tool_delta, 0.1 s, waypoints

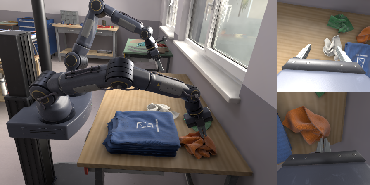R 332 515 725, 45 89 0, 89 -45 1, 3. L 157 335 1156, 47 88 1, 3 0 -100, 89. Base. Camera 1421, 3 41 91, 100 -7 0

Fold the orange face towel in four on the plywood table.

R507507463500500500497 L500500499500500500500 B500501500
